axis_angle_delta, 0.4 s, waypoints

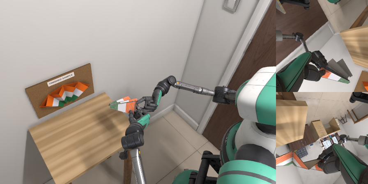R 538 -34 223, 70 69 19, -55 69 -47, 0, tips 16 39 124, 25 51 125, 6 48 125, -10 43 56, -22 42 51. L 528 30 245, 77 -61 -19, 61 64 46, 0, tips 14 -42 123, 22 -51 125, 6 -54 126, -10 -43 56, -22 -42 51. Base. Camera 292 558 1002, 26 -63 -73, -90 -44 6

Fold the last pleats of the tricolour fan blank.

right position: 0.0 0.1 -0.1; rotation: -0.89 -0.30 0.34 0.3; thumb: 0.0 3.2 -1.6; index: -0.6 -1.5 -0.7; middle: -0.1 -1.5 -1.0; ring: 0.0 -0.1 0.0; little: 0.1 -0.1 0.0
left position: 0.0 -0.1 0.1; rotation: -0.70 0.11 -0.70 0.3; thumb: 1.2 -3.3 -1.8; index: -0.3 1.6 -0.8; middle: -0.1 2.3 -1.6; ring: 0.0 0.1 0.0; little: 0.0 0.0 0.0
base: 0.0 0.0 0.0
